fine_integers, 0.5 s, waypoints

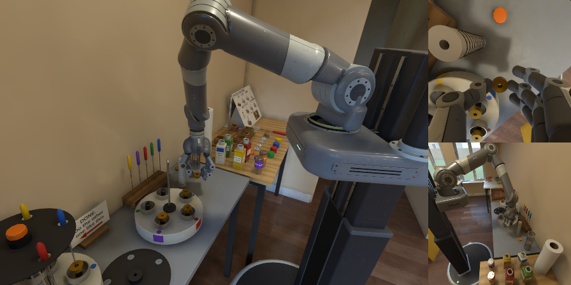R 467 -201 118, -1 -1 -100, -97 -25 2, 25, tips 0 -24 176, 30 32 178, 0 24 179, -30 32 178. Base. Camera 369 643 677, 3 -90 -44, -100 -6 5
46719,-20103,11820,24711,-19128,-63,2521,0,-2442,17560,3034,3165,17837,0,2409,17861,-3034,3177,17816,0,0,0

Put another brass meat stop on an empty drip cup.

57645,-11979,12802,24597,-19077,-283,1072,0,-1726,17323,3034,3159,17843,0,1279,17485,-3034,3185,17822,2,1,1
